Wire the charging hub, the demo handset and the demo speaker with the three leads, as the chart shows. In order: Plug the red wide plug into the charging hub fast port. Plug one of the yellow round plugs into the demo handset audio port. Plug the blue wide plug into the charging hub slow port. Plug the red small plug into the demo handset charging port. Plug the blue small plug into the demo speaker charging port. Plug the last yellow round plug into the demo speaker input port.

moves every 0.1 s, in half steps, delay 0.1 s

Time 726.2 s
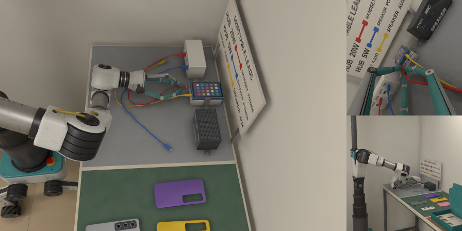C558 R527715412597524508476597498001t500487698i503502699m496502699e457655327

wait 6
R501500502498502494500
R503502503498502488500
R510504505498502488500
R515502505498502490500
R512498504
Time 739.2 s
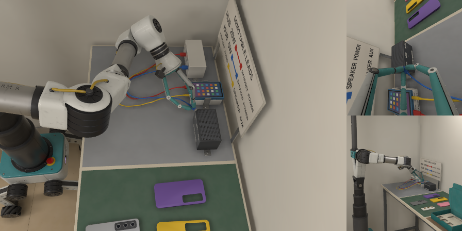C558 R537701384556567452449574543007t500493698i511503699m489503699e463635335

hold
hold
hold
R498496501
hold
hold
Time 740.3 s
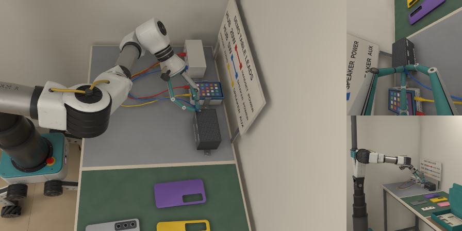C558 R539703383556570455446572544007t500493698i511503699m489503699e463635333

hold
hold
R498502501
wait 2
R495506504497500497500i497500499m503500499
R492510507494500496500i499500500m500500501
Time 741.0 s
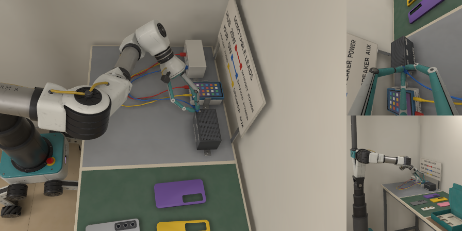C558 R539704383557570456446572544007t500492698i511502698m489502698e463635332

R488512509491500493500t500499500i501501500m499501500
R489512510491500493500t500499500i501502500m499502500
R488510509t500499500i502502500m498502500
R492510507494500494500t500500499i502502500m498502500
R493508505493500492500
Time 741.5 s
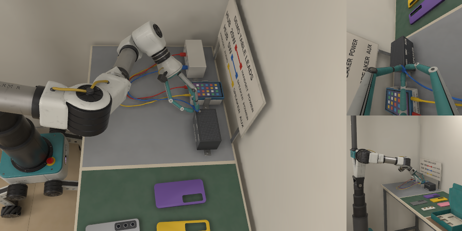C558 R538706384559565453449576541015t500486699i513503698m487503699e463637335

R495508504490500489500t500504499i500501500
R493508505485500482500t500505499
R493510505481500477500t500506498
R493510505481500477500t500507498
R495508504484498480500
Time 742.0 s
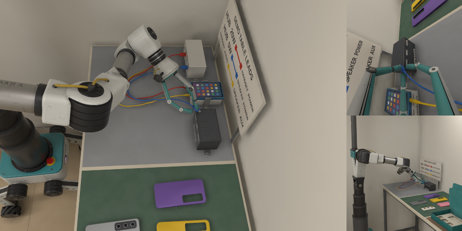C558 R538706384566553447458585533016t500485698i514504699m486504699e462640340

Rt500508498
hold
R497502503497500497500t500509498
Rt500508497
Rt500509497
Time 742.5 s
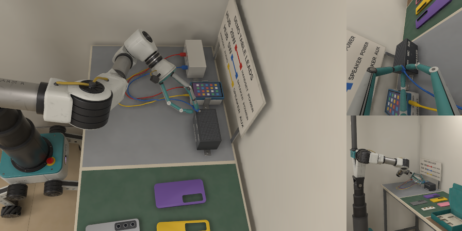C558 R538706384569547445463588529015t500487698i514504699m486504699e462641342

R495502504500500500500
hold
Rt500509497
Rt500501500i498503501m503502501
R497504503t500497501i496502501m505501501
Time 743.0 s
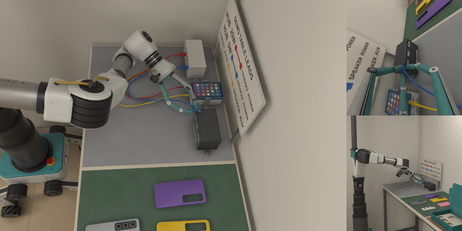C558 R538706384569547445464588529015t500487698i514504699m486504699e462641342

Ri496501501
Rt500499501i496498500m505498500
Rt500499500i496497500m505497500
Ri496497500m505497500
Ri496498500m505497500
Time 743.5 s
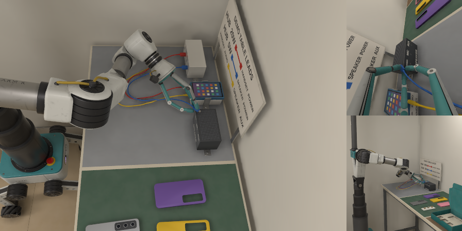C558 R538707384569547445463588529009t500482700i507504700m494503700e462642342

Ri495498500
Rt500506498i493496497m508496496
Rt500508498i491495496m510495495
Rt500509498i491495495m511494495
Rt500508498i491496496m510495496
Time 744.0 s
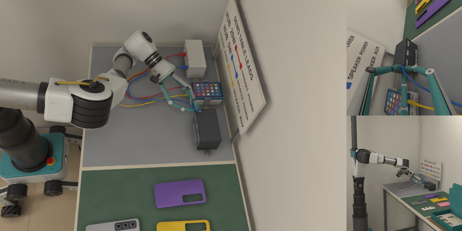C558 R538707384569547445463588529005t500483699i505502699m496502700e462642342

Rt500507498
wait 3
R496496501
R496490501
R494482502500498500500
R489482498497492497500
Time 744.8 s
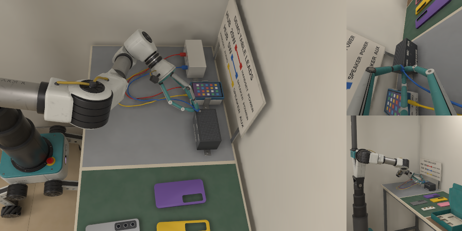C558 R538706384569547445463588529005t500483699i505502699m496502700e462641342

R482484492495484491500
R476492486490474484500t500508498i490495496m511494495
R471496479488466479500t500509497i488494495m513493494
R466502476487460477500t500510497i487493494m514492494
R465504474487458477500t500511497i486492494m515492493
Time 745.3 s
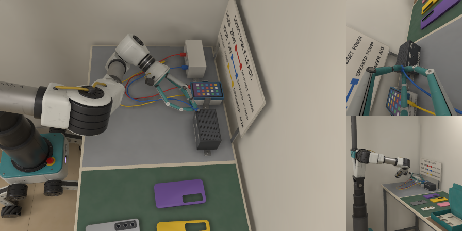C558 R535704383579539453467592520004t500484699i505502699m496502699e462640332

R466504472490456478500t500512496i484492493m517491492
R469506473492456479500t500513496i483491492m518490491e484506410
R475506473495454485500t500514495i482490491m519489490e477512396
R478508476497452492500t500515495i480489491m520489490e468514384
R483508476499450496500i479489489m522488489e461508376
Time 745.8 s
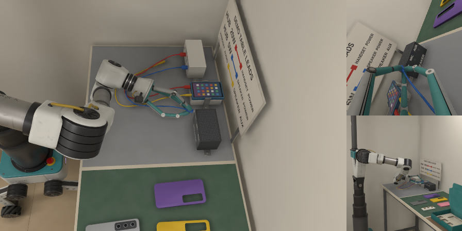C558 R531704379594525477475597506003t500485698i504502699m497502699e459641315

R485510478499450498500t500517494i478488489m523487488e455506376
R491524480499456498500i477487488m524486487e453516394
R495540485499464498500t500519493i476487487m525486486e455532416
R499552492500476500500t500520493i474486487m527485486e459550447
R501552497t500521492i473485486m528485485e468554469
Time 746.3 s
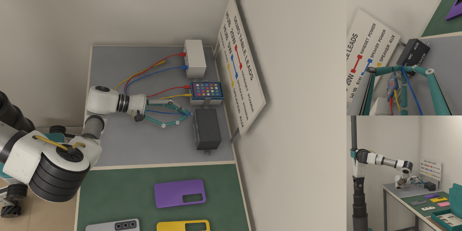C558 R529708377597524503476597499002t500485698i504501699m497501699e453643299

R501538502t500522492i472485485m529484484e477542485
Rt500523491i471484484m530483483
R498508501i469483483m531482482
Rt500524490i468483482m532482481
Rt500525490m533481481
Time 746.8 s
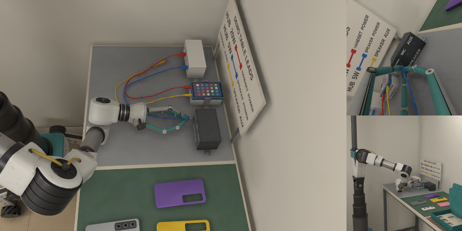C558 R530715377597525508476597498002t500486698i504501698m497501699e448650295

Ri468482481
hold
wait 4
R503498503
R506498504502502499500
R510498505
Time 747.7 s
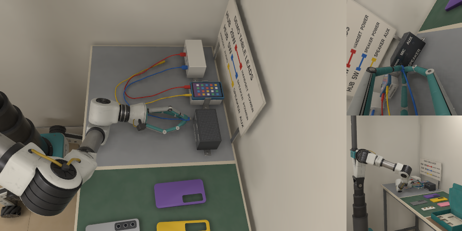C558 R530715377597524508476597498001t500486698i504502698m497502699e448650295

R510498505
hold
hold
R501498502
hold
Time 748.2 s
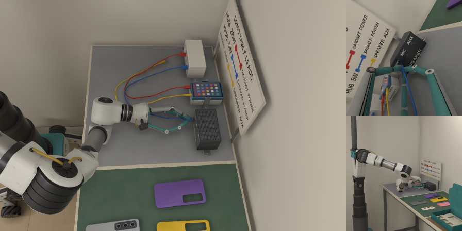C558 R532715377597524508476597499001t500486698i504502698m497502699e449650296

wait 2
R501498502
R503498503
R508498504
R510496503
R511496502
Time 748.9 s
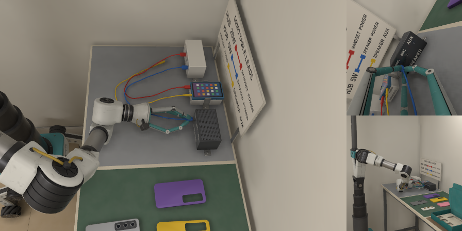C558 R533716377597524508476597499001t500486698i504502698m497502699e449650297

R513496502
R516496503
R518494502
R522494501
R523494500
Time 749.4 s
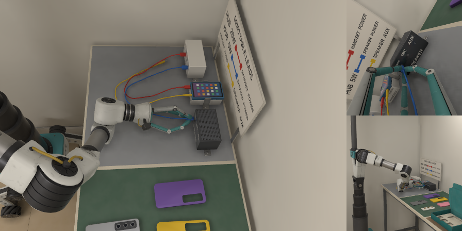C558 R534715377597524508476597499001t500488697i504502698m497502699e449650297

R521494499500500500500t500523491
Rm533480480
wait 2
R504498501
R500498500
R494500502
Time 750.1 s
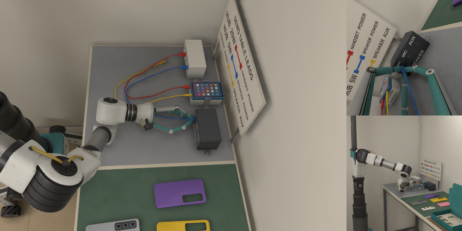C558 R535715377597525508475597499001t500488697i504503699m497503699e449650297

R490500502
hold
hold
hold
Ri469482482m532481481
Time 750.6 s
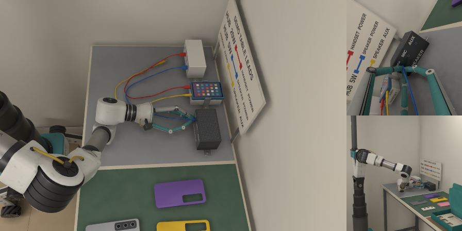C558 R535715377597524508476597499001t500488697i504502699m497502699e449650297

Rt500515495i479488488m521487487
Rt500499500i500500497m499500496
Rt500489502i515509500m484509500
Rt500488502i517509501m483509501
Rt500489502m485508502
Rt500497501m494503501
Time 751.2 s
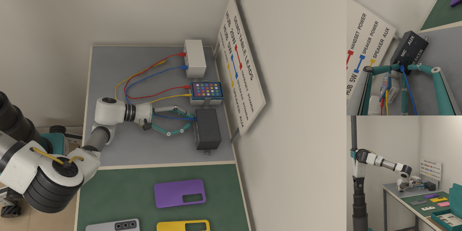C558 R534715377597524508475597499031t500476699i518511699m482510699e449651297

hold
Rt500502500
hold
R496496501
R485490501
R477480500499500503500
R471466498498500513500e499466475
R473452497496500525500
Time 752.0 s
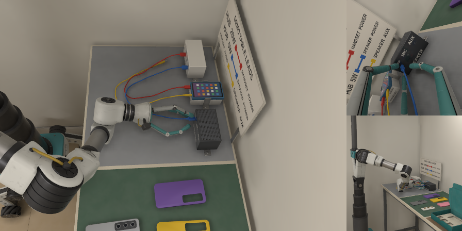C558 R533714377596525508475597499036t500476700i521512699m479512700e449649295

R476442498496500536500
R477436500494500543500
R468436501494500547500
R458438501494500549500
R444440499494500549500
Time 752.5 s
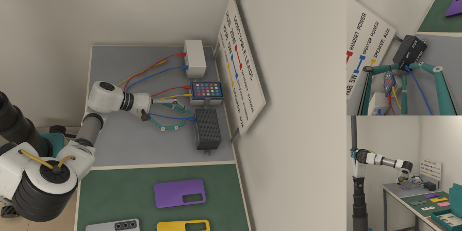C558 R528705376588548507452588497036t500476700i521512699m479512700e449635289

R438446499496500546500e495416474
R444456497497500537500
R455468499498500529500
R470480500498500518500
hold
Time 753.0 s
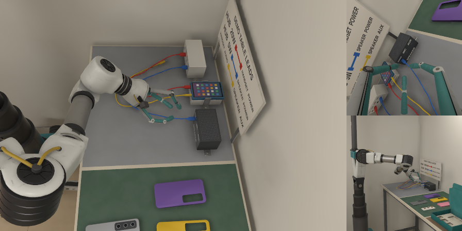C558 R517698376573569506432573495036t500476700i521512699m479512700e448623286

R492494501
hold
hold
R494498517500496500500
R488502538499492498500
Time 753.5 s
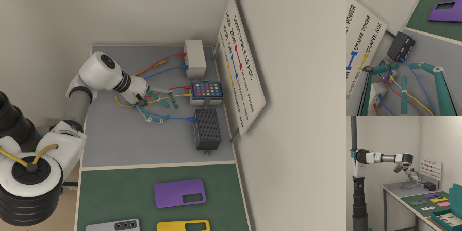C558 R515698376570571506430571494036t500476700i521512699m479512700e448622286

R482508573501484496500
R475512601500478494500
R469516624502472493500
R465518638502468493500
R464518645504466492500e535522579
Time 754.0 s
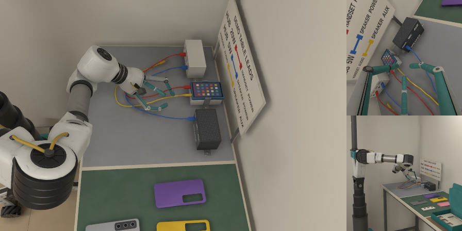C558 R512700392571569514433573486036t500476700i521512699m479512700e453625293

R462518648504466492500
R462518648503466490500
R462518648504466492500
R463520643504466492500
R466516634504468492500
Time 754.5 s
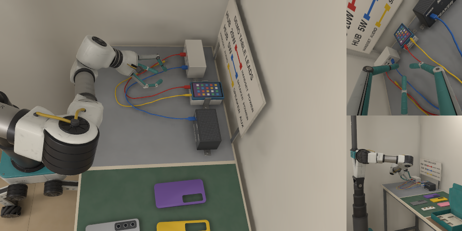C558 R505704423569564533442576472036t500476700i521512699m479512700e460631314

R472512610504474494500
R477510583503480497500
R486504550503488497500
hold
hold
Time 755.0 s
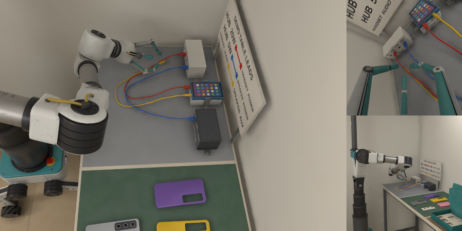C558 R501706439566562542448579467036t500476700i521512699m479512700e462634323

hold
R497498503
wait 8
R498478501
R497454497498502501500
R490426484496508506500
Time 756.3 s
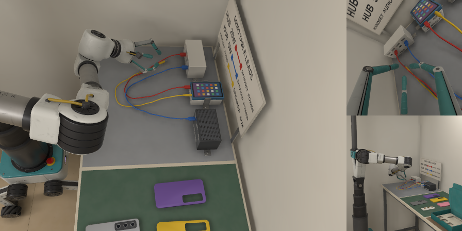C558 R501705440566561543448579467036t500476700i521512699m479512700e462633323

R480408469492516514500e505414490
R471408451489524521500
R464412436486532526500
R459422428484534531500
R455426423484536533500
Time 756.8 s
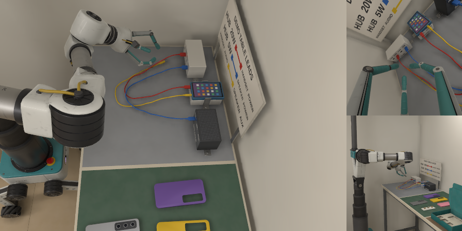C558 R498691433565569533438573470036t500476700i521512699m479512700e463620321

R456428420485538535500
R456430420487538535500
R457432424490536536500
R461436429491534533500
R468448441493528528500
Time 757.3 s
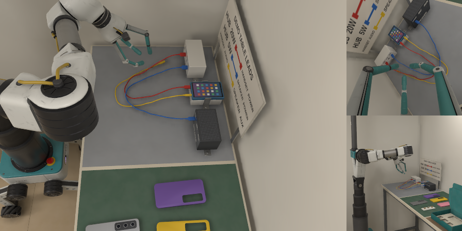C558 R489678415551585512417553483036t500476700i521512699m479512700e460603316

R475460456495522521500
hold
R491486488
hold
hold
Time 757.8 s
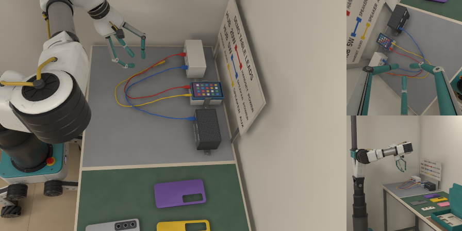C558 R485672407543590504410543492036t500476700i521512699m479512700e459599313

hold
hold
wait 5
R498506513499496498500
R501516525500492494500
R505536549502486487500
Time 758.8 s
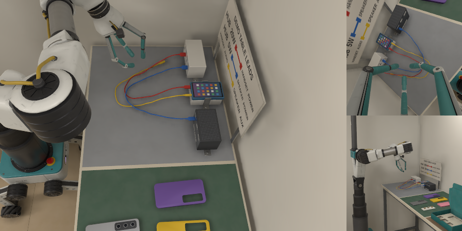C558 R485672408543590504410543492036t500476700i521512699m479512700e459599314

R510552569503480480500
R515568588505474473500
R518578602508468469500
R519586610509466467500e518570561
R518588613511464466500
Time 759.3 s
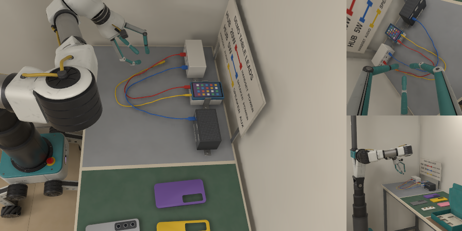C558 R489685424555582515421557479036t500476700i521512699m479512700e463609325

R520590612513464465500
R520588612514462467500
R519584604514464469500
R517576594514468474500
R512560574513474478500
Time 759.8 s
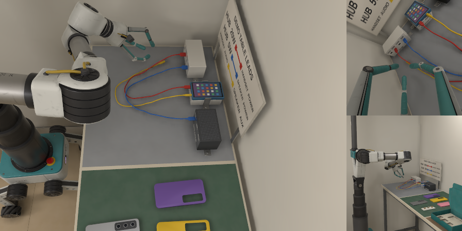C558 R494700446565568534440573468036t500476700i521512699m479512700e464625336

R509542554511480483500
R503524533
hold
R498504507
hold
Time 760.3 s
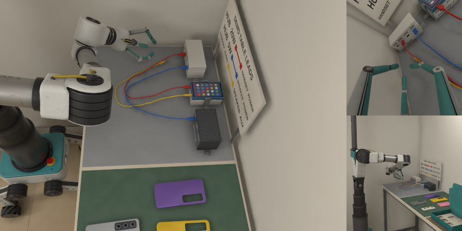C558 R496706454566562543448579467036t500476700i521512699m479512700e464632338

hold
hold
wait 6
R513512502t500502500i499499500m502499500
R529526498t500505500i496498500m505497500
R544544497500498500500t500505500
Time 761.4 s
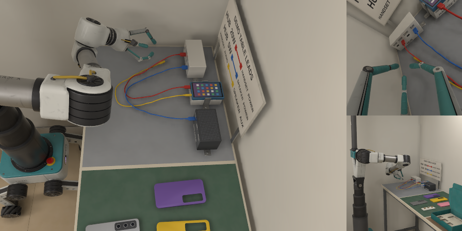C558 R496706454566561543448579467035t500476700i521512699m479512700e464632338

R548552497t500505500i496498500m505497500
R543552495t500504500i496498500
R532546495t500504499i496498499m505497499
R525532487t500510497i488493496m513493496
R517522483t500502500i499499500m502499500
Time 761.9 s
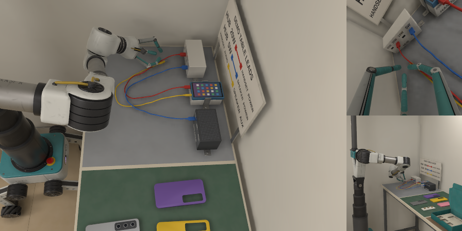C558 R504715453566562543448579466020t500484699i515508699m486508699e463637337

R515518482t500497501i502501502m496502501
R510516486
R505518492
R502518495i501501500
R499514498
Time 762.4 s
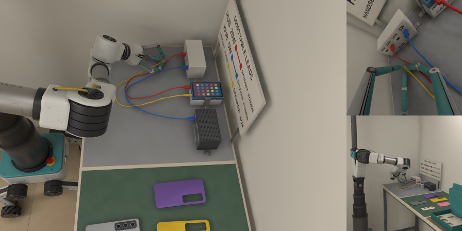C558 R507719450566562544449579466018t500484699i513507700m486508699e462640335

Ri501501500
hold
hold
R498506501t500502501i498501501m502501501
R498510501t500504500i496499500m504500500
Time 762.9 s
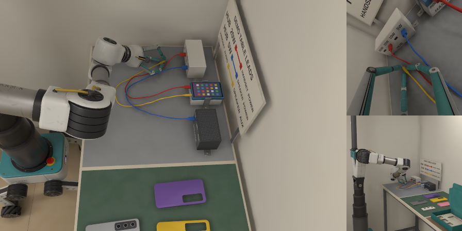C558 R508721449566561544449579466017t500484700i513506699m486506699e462641334

Rt500505500m504500501
Rt500505500i496500501m504500501
R496494501t500504499i496501499m504501499
R496480501t500505498i494500498m506500498
R494468502t500501500i498503500m502503500
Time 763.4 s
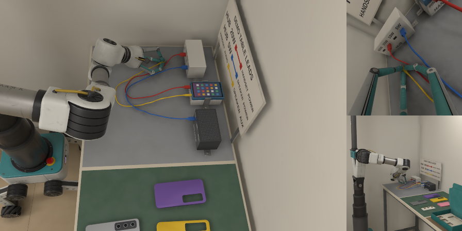C558 R507722449566562544448579466006t500491699i509502699m490502699e462642334

R492456503t500499501m502502501
R492454501i499502501m503502501
R493452498
R492448496i498500500
R495446491498504501500i497500500m503499499e506458494
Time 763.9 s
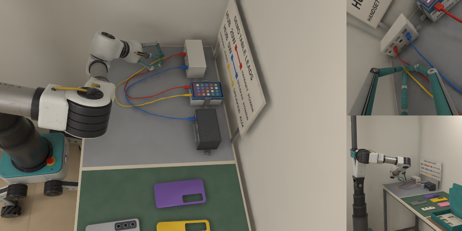C558 R507713449566561544448579466008t500491700i510506700m491506700e463636333

R504446475498516501500i496499499m503499499e505458492
R516450456498528501500m504498499
R528456437499538503500
R536462423499546503500i496499499
R543466414497552503500m504499498
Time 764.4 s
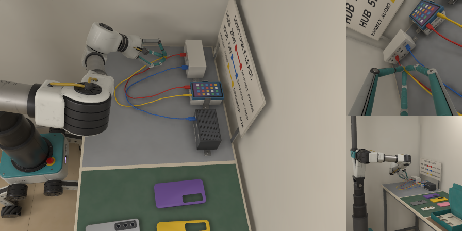C558 R509705441570562534444578473007t500491700i509505700m491505700e464630332

R544468411497554503500i495499498
R542472412497554503500i495498498m504499498
R541476413499554503500
R539484413499554503500i495498498m505499498e501496502
R537488414499554503500e501498502
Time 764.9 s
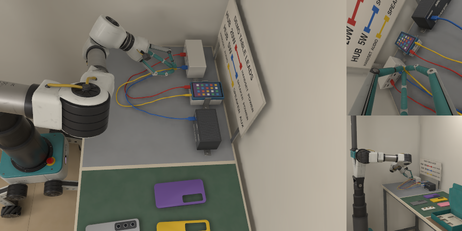C558 R519700421576565505436576496006t500491700i509505700m491504699e464628329

R538492416498554501500i494499498e501498502
R538492416500554500500m505500499
R538492416500554500500
R538494416500554500500
R541496419499554503500m506500499
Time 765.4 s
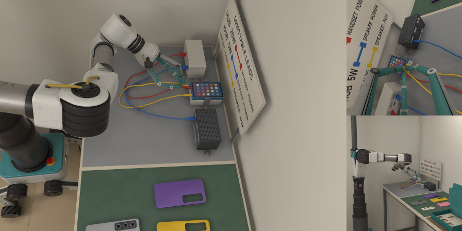C558 R526699404573565481437576517006t500491700i508505700m491504700e464628330

R546500422498554501500
R551506428498552501500i494499498
R552510438500548500500
R545512449500540500500i493499498
R534510464500530500500m507499498
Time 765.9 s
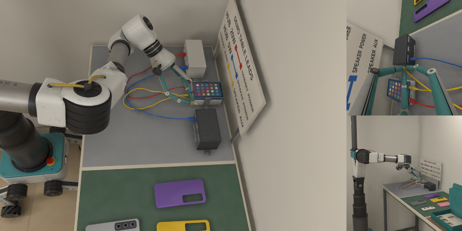C558 R536701387561566456446575538006t500491700i508505700m491505700e464631334

R520506478
R509500490
hold
Ri493498497m507499497
hold
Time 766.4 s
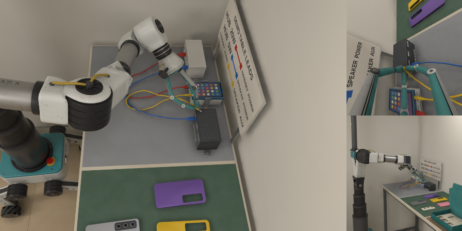C558 R538701384557566452449575542006t500491700i508505700m492505700e464632336

hold
hold
Ri493499498
hold
hold
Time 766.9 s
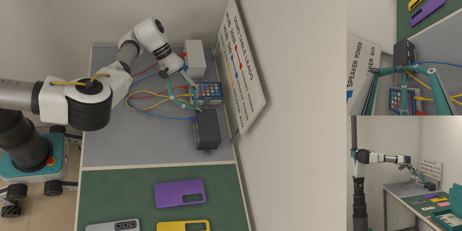C558 R538701384558566452449575542005t500491700i508504699m492505699e464632336

R500498500503502503500m508499498
R500500500506502506500i492499498
R502502499508502510500
R502504499509502512500i492500498
R502508499507502508500
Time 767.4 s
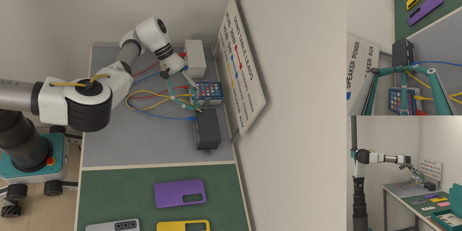C558 R538702384554570453447572545005t500491700i508504699m492505700e464632335

R500512500
R498510501
hold
hold
hold
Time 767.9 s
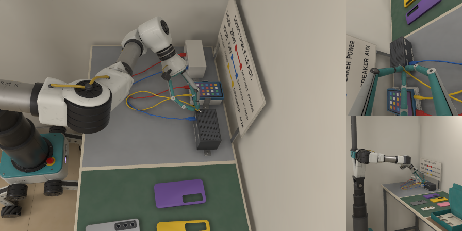C558 R538704384553572455446570547005t500491700i508503699m492504699e464633335

Ri491501498m509500498
R498506501497500499500t500494500i496504498m503504498
R494510502494500496500i497505498
R493512505492500490500t500494500i498506499m502505499
R491514505490500489500t500497500i498505500m501505500
